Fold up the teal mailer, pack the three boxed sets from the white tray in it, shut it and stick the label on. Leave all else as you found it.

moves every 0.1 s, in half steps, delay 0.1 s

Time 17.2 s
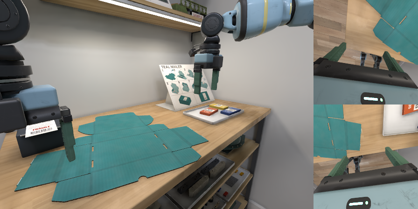C515 R545522384500600500573500568110e618463357 L451539295500600499573500568110e427498223

hold
R500494500 L500494500e500514504
R500478500e500476493 L500478500e501524510
R500460500e499456490 L500462500502500501500e505524515
R500450500502500501500e499448490 L500450500e509512517
R501454498e498452492 L500454500e510506518
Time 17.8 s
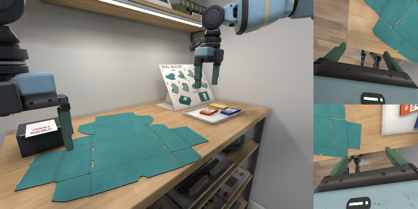C515 R545515384499600500573500568110e618458356 L451532295500600500573500568110e427501225

R500462500e497456493 L500462500e513504517
R499476502e495462497 L500476500498500499500e510500511
R499492502498500499500 L500494500e505498503
R500502500 Le502502501
hold
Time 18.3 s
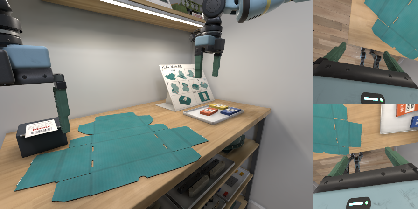C515 R545509384500600500573500568110e617448355 L451526295500600500573500568110e430502228

hold
hold
B501499500
B507494500
B516485501
B524477501
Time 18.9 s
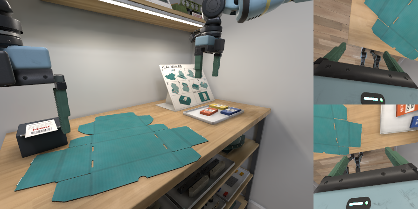C515 R545508385499600500573500568110e617448356 L451526295500600500573500568110e430502229

R501506510 B529473501
B529474501
B523479501
B515487500
hold
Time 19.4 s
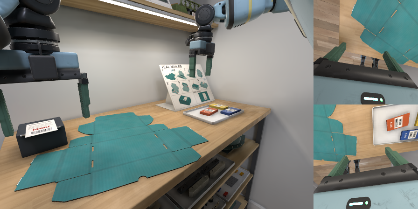C515 R544509405500600500573501569110e616448375 L450526315500600499573500569110e430502247

hold
hold
hold
hold
hold
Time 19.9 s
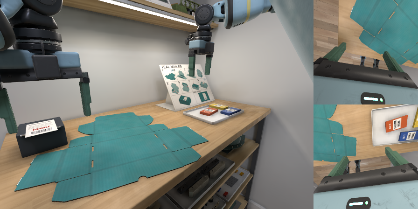C515 R544509406499600500573500569110e616448377 L450526316500600500573500569110e430502249

hold
hold
hold
R505500503500502500500
R510498506501504503500
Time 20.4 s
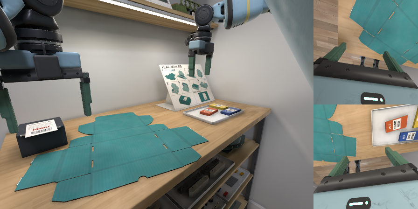C515 R544509406500600500573500569110e616448377 L450526316500600500573500569110e430502249

R516496508500506504500
R522494511499508506500
R527494514499510506500e530502492
R531496514499512509500e537502489
R536496514498514511500e543510491
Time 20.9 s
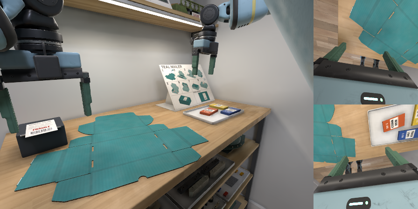C515 R549508409495600500577504564110e622449376 L450526316500600500573500569110e430502249

R542498516498514511500e550516490
R543500514497516512500e553520490
R542504511495518516500e557526487
R543508510494518518500e558534488
R540512507491516518500e557540490
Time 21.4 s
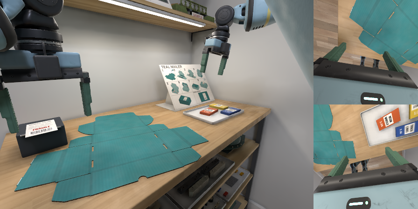C515 R560507413483599499584515552110e636454373 L450526316500600500573500569110e430503249

R535518504490516520500e555546491
R526524499489514522500e553554490
R517526494488514523500e549562492
R506528490486512524500e541570497
R495532485485508526500e536576498
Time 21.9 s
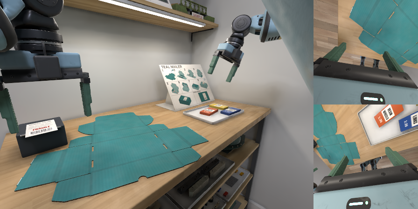C515 R569513413461592493585539535110e653472371 L450526316500600500573500569110e430502249

R484538484485506526500e528580500
R473546486487508522500e515584506
R464564495487508518500e502594515
R455576497487508513500e486596520
R450578491486508508500e477596519
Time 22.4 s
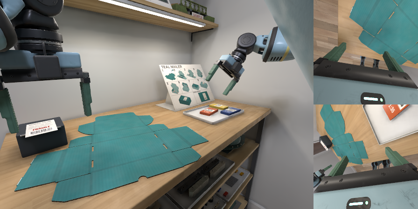C515 R564524410444581486578558524110e656490372 L450526316500600500573500569110e430503249

R444570481481504500500e462584524
R436562471477500496500e448574529
R431560463477498491500e438566530
R425552458481494489500e430554531
R419542452487492487500e420544532
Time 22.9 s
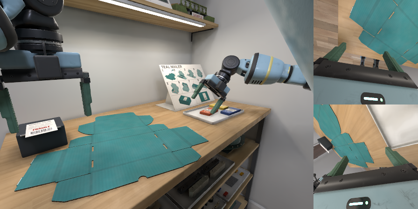C515 R549544404443578473578561510110e645513379 L450526316500600500573500569110e430502249

R419534449490490485500e417534530
R418528446494488483500e410522530
R422520447499486483500e409510527
R425514446502486480500e407502523
R432508450508488479500e406490521
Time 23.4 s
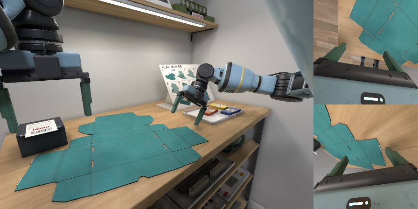C515 R527553391458582461585550514110e621521387 L450526316500600499573500569110e430503249

R436504455512488479500e408482517
R443500459516488481500e416474512
R452498464517490482500e420470508
R457496470520490482500e425466504
R462496475521492485500e429464502
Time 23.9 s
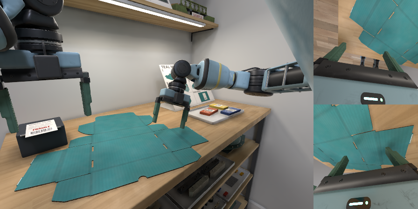C515 R510554379479592467591531528110e597515391 L450526316500600500573500569110e430502249

R467492480523494486500e436462499
R473492486522496487500e444464497
R476490490521496489500e452466495
R481492493520496491500e457468493
R484490495519498492500e466470494
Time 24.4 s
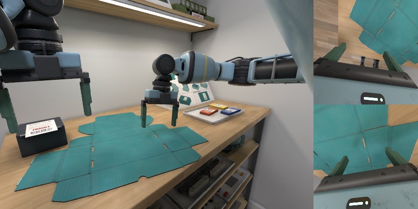C515 R501552374493599485592512537110e581506391 L450526316500600500573500569110e430503249

R488492497516498493500e469476493
R489494498512500496500e474480494
R493494500509500496500
R496496500507500497500
hold
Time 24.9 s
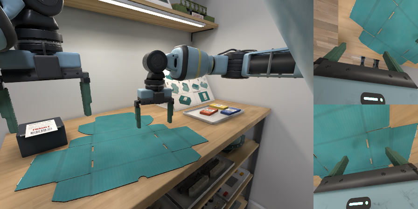C515 R498550373500600499592501539110e573500389 L450526316500600500573500569110e430502249

hold
hold
R500510500 L501526533500510500500e503486514
R500520500500498500500 L499550567500518500500e509470531
R499524502 L498558581500522500500e516468544
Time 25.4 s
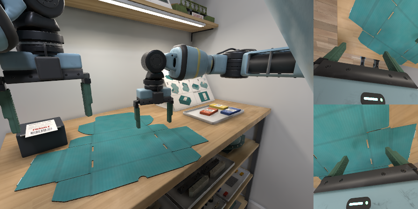C515 R498551372500600500592500539110e572500389 L450530321500600499576500565110e431500253

R500522500 L498558581502522501500e522490553
R501524498 L498560581502522501500e528510559
R500524500 L498560581502522501500
R500522500 L499560579502522501500
R500522500 L499566572502520501500
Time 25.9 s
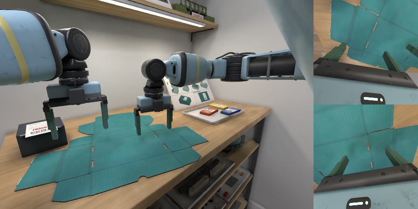C515 R498557373500600500592500540110e572503389 L450544340500600499586500550110e436500265

R500524500 L500580551502514501500
R500524500 L499586529502508501500
R498526499 L500570512
R500528500 L501544503
R508522507500496500500 L509520501502496501500
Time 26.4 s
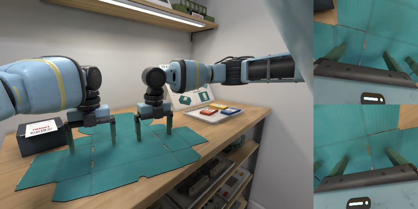C515 R497563373500600500592500540109e572506388 L449563351500600499591500540110e444509275

R517522515498490499500 L521514501500492500500
R526522527498484499500 L537514501498486499500e503504502
R533522538500480500500 L550514502498482499500e504504505
R535522542500478500500e539498512 L555514502498480499500
R536522540501478498500 L555514502498478499500
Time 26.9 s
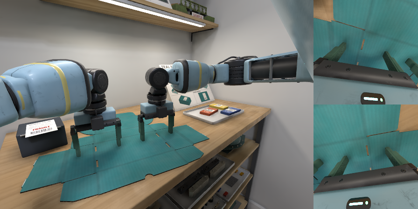C515 R501563376500600500587500549109e576506390 L455564351499600501587500549110e444509275

R535522539500480500500 L550514502498480499500
R531520535500482500500 L546512502499482497500
R521508524 L532500501
R510494518 L513484501
R500470528 L487462511
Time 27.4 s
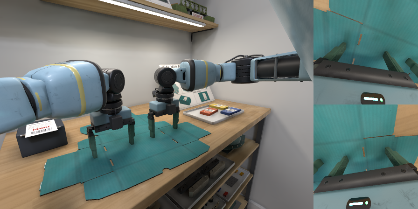C515 R508563383500600500579500561110e584505392 L466564351499600500579500561110e446511277

R491450542 L464448518
R488458556 L449460523501498498500
R486478566499500502500 L439478529502498497500
R483492571498500503500 L435490531502500497500
R485496568498500503500 L438496530502500497500
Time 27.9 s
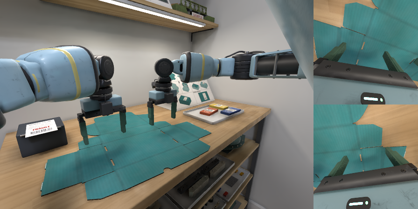C515 R505555398499600499579501562110e582501392 L455555357502600501578498562110e448505281

R491498542e492492498 L461498519503500499500
R497500512499500502500
hold
hold
R499528490500512500500 L479528508500512500500
